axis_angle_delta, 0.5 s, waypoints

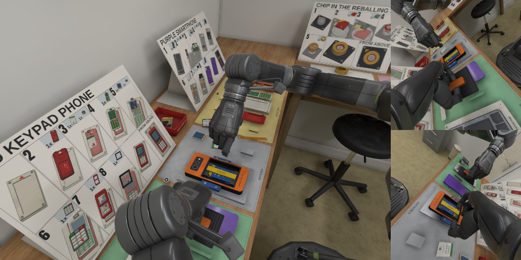R 480 -64 903, 1 0 -100, 0 100 0, 18, tips 17 23 107, 18 70 108, 7 43 72, -10 41 63, -21 39 58. L 480 163 893, 0 -1 -100, 1 100 -1, 7, tips 17 -31 107, 18 -61 108, 6 -45 65, -10 -43 58, -22 -41 53. Base. Camera 391 369 1358, 30 -68 -67, -92 -40 -1

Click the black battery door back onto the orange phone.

right position: -1.1 -11.8 0.5; rotation: -0.10 0.99 0.05 0.3; gripper: 1.8; thumb: 0.0 0.1 0.0; index: 0.0 0.0 0.0; middle: 0.0 0.1 0.1; ring: 0.0 0.0 0.3; little: 0.0 0.0 0.1
left position: 0.4 -9.6 -0.5; rotation: -0.25 -0.51 0.82 0.5; gripper: 0.0; thumb: 0.0 -0.2 -0.1; index: 0.0 0.5 -0.3; middle: 0.0 0.0 0.0; ring: 0.0 0.0 0.0; little: 0.0 0.0 0.0
base: 0.0 0.0 0.0
